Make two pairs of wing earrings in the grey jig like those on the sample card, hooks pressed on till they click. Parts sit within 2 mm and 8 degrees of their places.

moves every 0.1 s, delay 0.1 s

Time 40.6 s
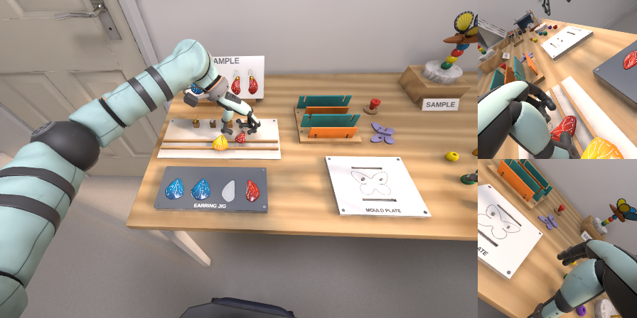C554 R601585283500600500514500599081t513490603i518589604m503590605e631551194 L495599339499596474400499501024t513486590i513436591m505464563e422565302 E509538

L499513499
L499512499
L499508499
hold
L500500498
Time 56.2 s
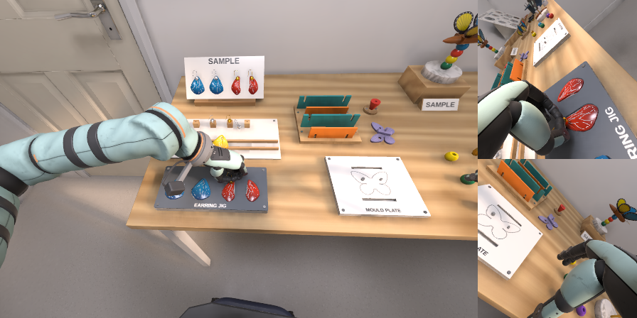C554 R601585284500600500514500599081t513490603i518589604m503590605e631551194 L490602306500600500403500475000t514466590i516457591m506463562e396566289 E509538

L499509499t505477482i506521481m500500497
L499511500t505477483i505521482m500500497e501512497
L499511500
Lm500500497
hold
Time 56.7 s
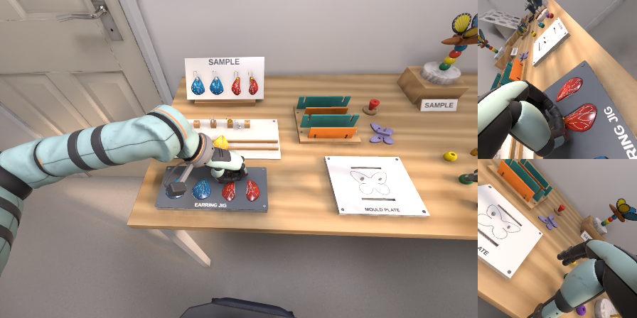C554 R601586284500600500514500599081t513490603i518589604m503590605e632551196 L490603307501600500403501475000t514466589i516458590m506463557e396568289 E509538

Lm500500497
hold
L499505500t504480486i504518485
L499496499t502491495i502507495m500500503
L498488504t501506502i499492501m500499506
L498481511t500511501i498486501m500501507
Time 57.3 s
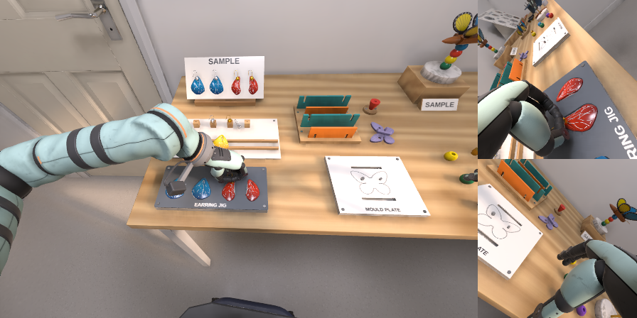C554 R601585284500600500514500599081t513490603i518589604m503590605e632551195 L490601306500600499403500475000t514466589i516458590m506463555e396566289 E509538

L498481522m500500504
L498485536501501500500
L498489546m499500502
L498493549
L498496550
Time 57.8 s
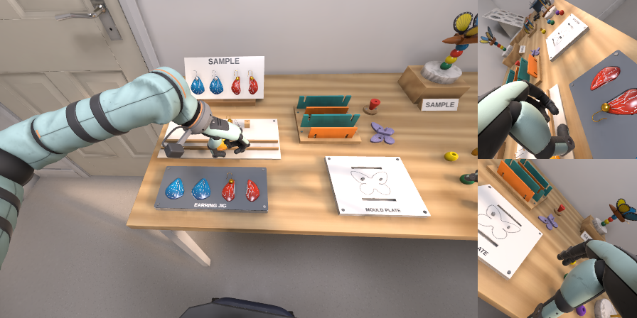C554 R601585284500600500514500599081t513490603i518589604m503590605e632551194 L489594325500600500403500476010t514476590i514444591m505464561e401562293 E509538

L498499550501501500500
L498501547
L497503542
L497505533501500500500
L498507523
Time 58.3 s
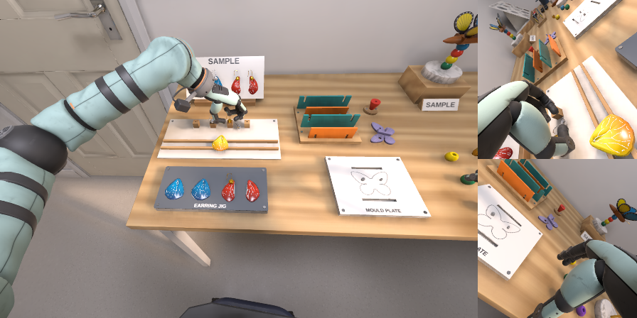C554 R601585284500600500514500599081t513490603i518589604m503590605e631551194 L488595348500600499403500477010t514477590i514444591m505464562e411563298 E509538

L499506513
hold
L499500500
hold
hold
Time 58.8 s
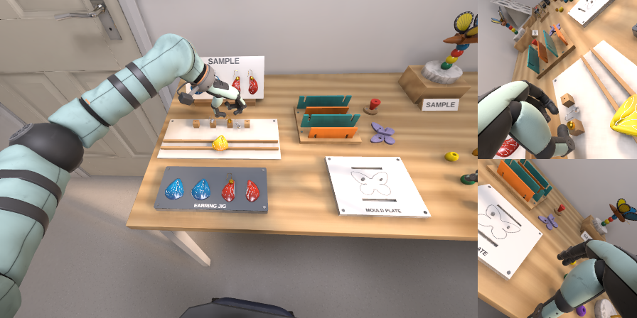C554 R601585284500600500514500599081t513490603i518589604m503590605e631551194 L488597355500600500403500478010t514477590i514444591m505464562e416564300 E509538

L499506498
L499512498
L499511499
L500507499
L500504499
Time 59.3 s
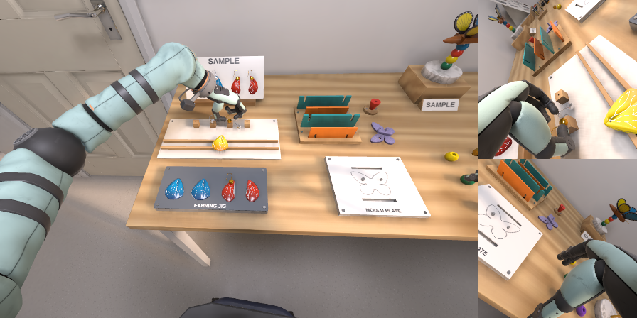C554 R601585284500600500514500599081t513490603i518589604m503590605e631551194 L488601355500600500403500478010t514477590i514444591m505464562e416566299 E509538

hold
hold
hold
Lt500495500i500504500
hold
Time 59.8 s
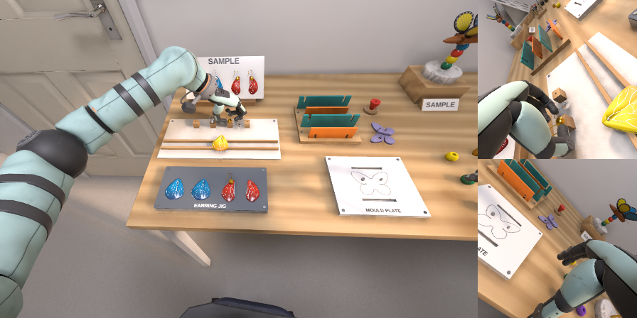C554 R601585284500600500514500599081t513490603i518589604m503590605e631551194 L488603355500600500403500478010t514477590i514444591m505464562e416567299 E509538

Li500505500
Li500505500
Lt500504500i500505500
Lt500504500i500505500
Li500505500
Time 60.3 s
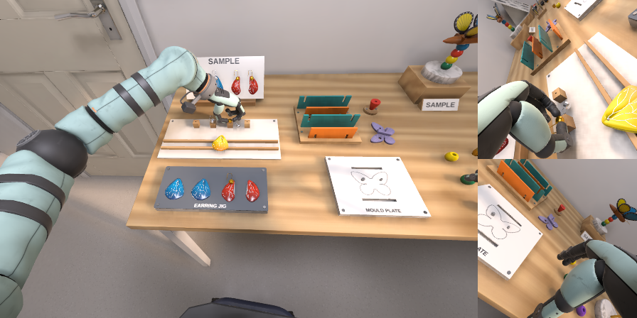C554 R601585284500600500514500599081t513490603i518589604m503590605e631551194 L488603355500600500403500478004t514474590i515451592m505464562e416567299 E509538

Li500505500
Li501505500
Lt500499500i500501500
Lt501496499i501502498m500499499
Lm501500497
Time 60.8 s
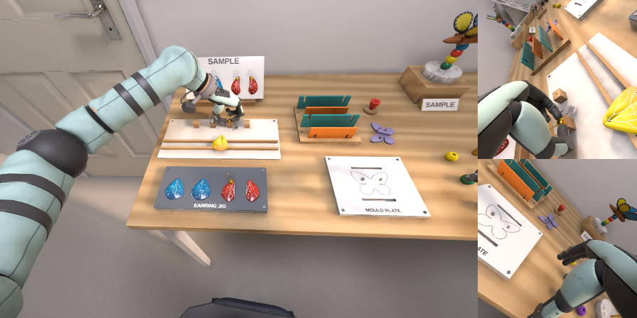C554 R601585284500600500514500599081t513490603i518589604m503590605e631551194 L488603355500600500403500478004t514476591i516455592m505464562e416567299 E509538

L498498499i500503499
L499496499m500500497
L500492495t500498499m500500497
L502487488i501504498
L505485476m500500498
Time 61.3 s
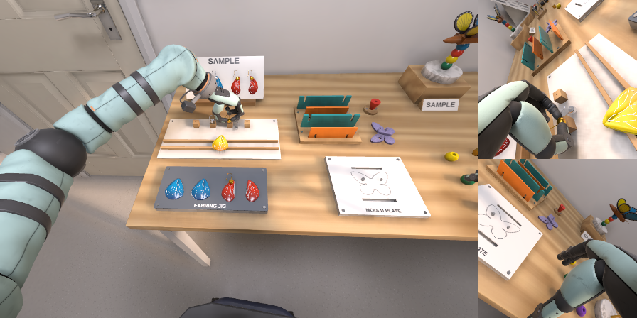C554 R601585284500600500514500599081t513490603i518589604m503590605e631551194 L488601354500600500403500477002t515474590i516454592m505464558e414566299 E509538

L509486462
L512490453
L513494449
L514497447
L513499446
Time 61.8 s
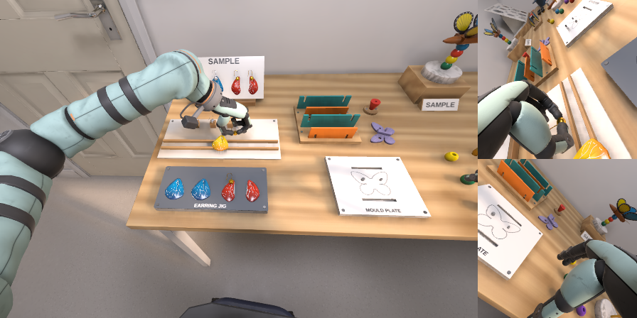C554 R601585284500600500514500599081t513490603i518589604m503590605e631551194 L494596335500600501403500477002t515474590i516455592m505464556e408564296 E509538

L513503448
L512507453
L509509463
L505511476
L503509487e503513498
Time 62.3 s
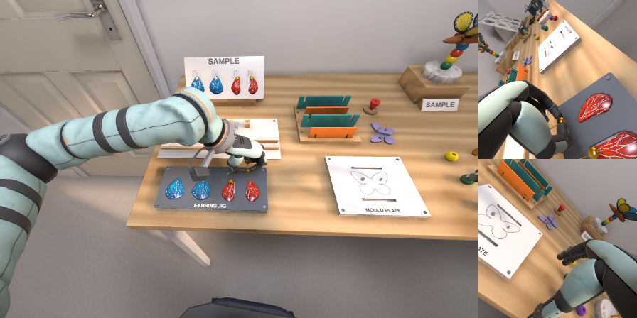C554 R601585284500600500514500599081t513490603i518589604m503590605e631551194 L501599309500600501403500477002t515474590i516455592m505464556e406566295 E509538

L501504494t499499499i500503498m500499499
Lm500499500
hold
Lm500500501
L499500500499501501500t500499500
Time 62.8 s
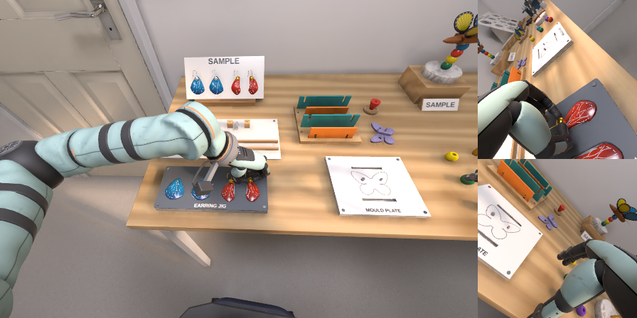C554 R601585284500600500514500599081t513490603i518589604m503590605e631551194 L502602306500600500403500478003t514474590i516454592m505463556e407569295 E509538

L500501500497502504500
L501501499497502505500
L500502499
L499501499
L499500499
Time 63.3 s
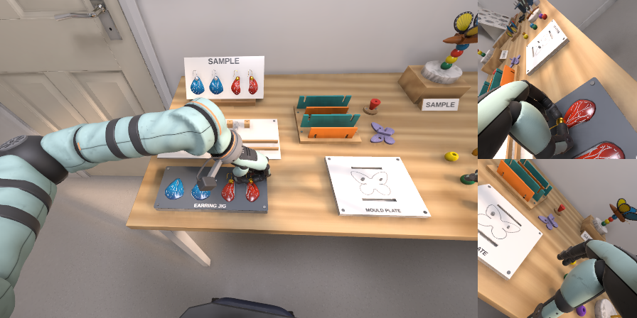C554 R601585284500600500514500599081t513490603i518589604m503590605e631551194 L502603306495600497402494480003t514474591i516454592m505463557e409568296 E509538

hold
L499499500
hold
hold
L499499499
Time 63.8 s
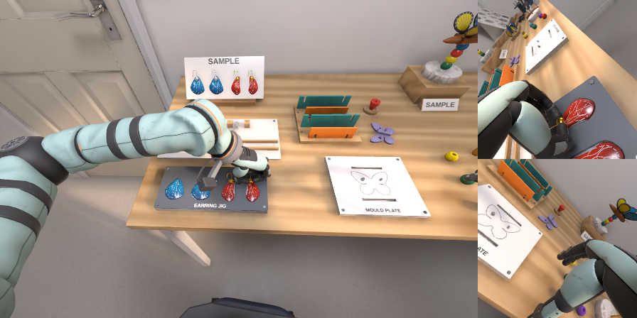C554 R601585284500600500514500599081t513490603i518589604m503590605e631551194 L502604306495600497402494480003t514474591i516454592m505463557e409568296 E509538

Li501502499
Lt501500500i500501500
Lt500501500i500499500
Lt500502500i500498500
Lt500503500i500497500
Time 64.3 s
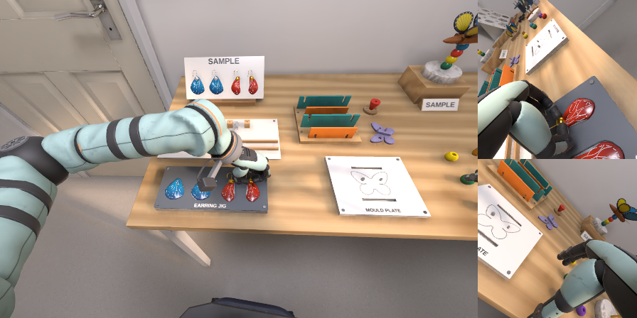C554 R601585284500600500514500599081t513490603i518589604m503590605e631551194 L502604306495600497402494480004t515475591i516454592m505463557e409568296 E509538

Lt499504500i499497500
Lt499502500i499496500
L499498499t500499500i499496500m500500503
L499497499t501496500m500501503
L499495499m500500504
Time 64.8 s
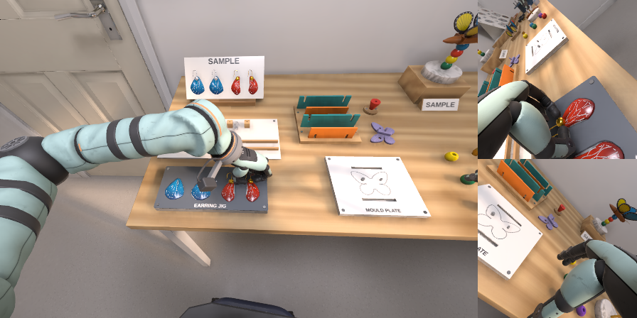C554 R601585284500600500514500599081t513490603i518589604m503590605e631551194 L502603306495600497402494480009t514477591i515449592m505463558e409568296 E509538

L498494499501500498500m500500502
L497493499503500496500m500500502
L497494499503500495500t500499500
Lm500500502
L499498499
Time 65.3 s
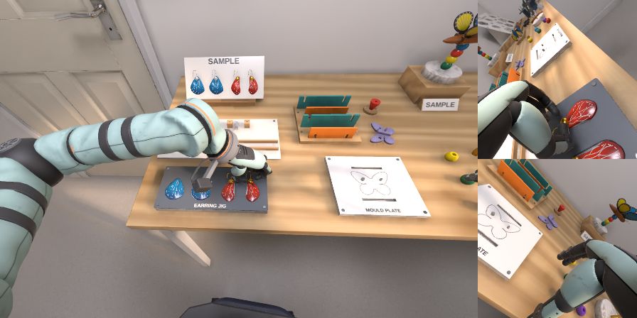C554 R601585284500600500514500599081t513490603i518589604m503590605e631551194 L501601306500600500402500480006t515474591i515447592m505464561e406568295 E509538

hold
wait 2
Lt500498500i501503500
Lt500496500i501506500
hold
Lt500496500i501506500
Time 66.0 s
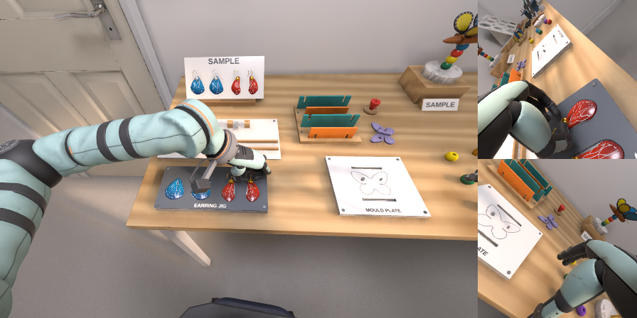C554 R601585284500600500514500599081t513490603i518589604m503590605e631551194 L501601306500600500402500480002t515472591i515451592m505463563e406568295 E509538

Li501506499
Lt499497499i500505499
Lt500497499
L499500500t500496500
L499501500t500496500
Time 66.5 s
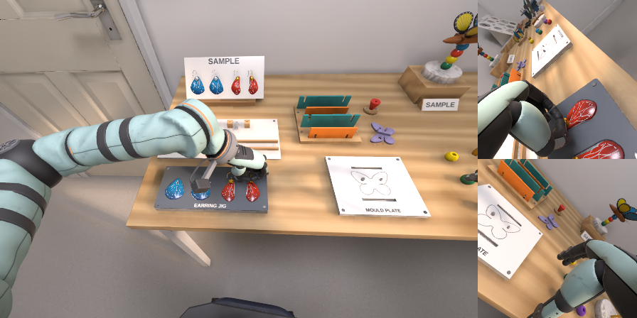C554 R601585284500600500514500599081t513490603i518589604m503590605e631551194 L501601306500600500402500480000t515468590i516457592m505463563e406568295 E509538

L499503499t500496500
L499504499t500499499i500503499m500500499
L499506499t502490494i503511493m500500498
L499508499t503482487i504518486m500500497
L499510499t505477482i506521481m500500497
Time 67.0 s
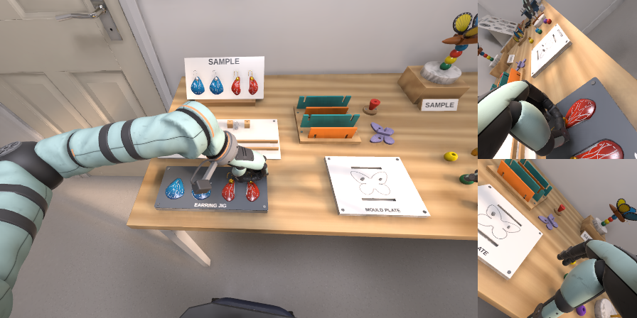C554 R601585284500600500514500599081t513490603i518589604m503590605e632551195 L501603307500600500402500480000t514466589i516458590m506463561e406569295 E509538

L499511499m500500497
Lm500500497
Lt504477484i505520483
Lm500500497
hold
L499509499t504478484
L499501499t503484490i503514490m500500501
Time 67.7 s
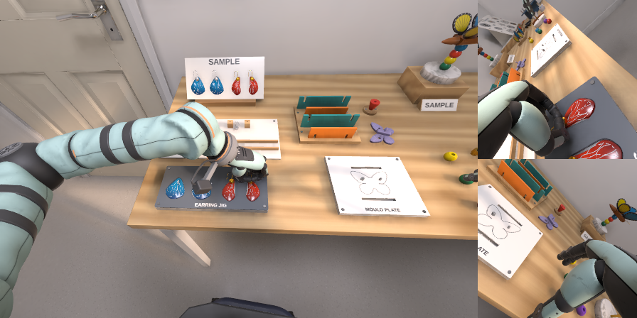C554 R601585284500600500514500599081t513490603i518589604m503590605e632551195 L502603307501600500402501480000t514466589i516458590m506463556e407570295 E509538

L499492500t501497498i500500498
L498488503500498500500t500508501i498489501m500500506
L497487506501495500500t500509502i498488502
L496490511501492500500t500509502i499490502
L495492517501489500500
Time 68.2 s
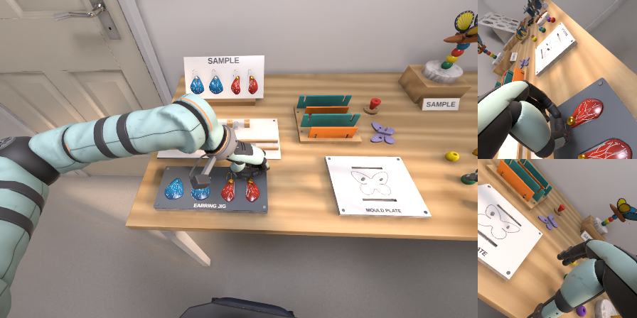C554 R601585284500600500514500599081t513490603i518589604m503590605e631551194 L501598308500600500403500475003t515472590i515449591m506463561e406565295 E509538

L495495523501486500500m499500501
L494496526501484500500
L493497527501484500500m500500501
L493498527501483500500
L494499527501482501500
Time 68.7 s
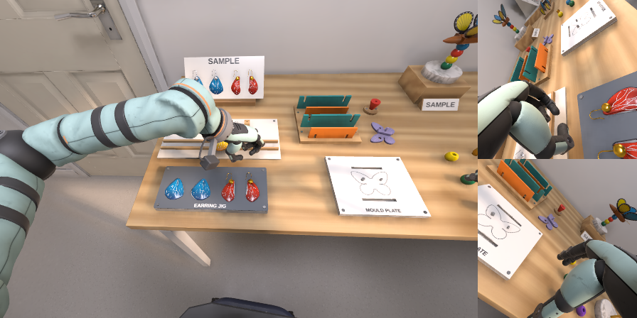C554 R601585284500600500514500599081t513490603i518589604m503590605e631551194 L498597322499600501414500449008t515475591i515446592m505463562e406563296 E509538

L494499527501482501500
L494500527501482500500
L494501527502482500500
L494501527501482501500
L493501526501482501500
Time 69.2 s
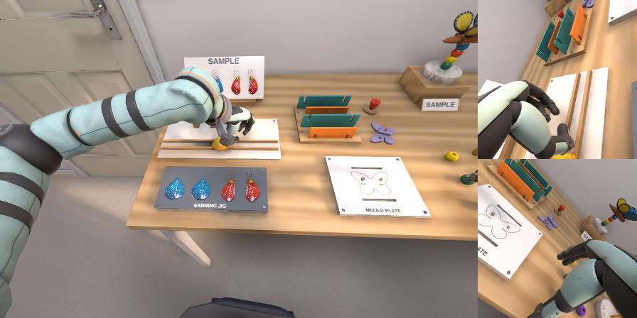C554 R601585284500600500514500599081t513490603i518589604m503590605e631551194 L495597336498600502434500425008t515475591i515446592m505463562e409562298 E509538

L494502523501482501500
L495503520501483501500
L496504517501485501500
L497504514501486500500
L497504509501487500500
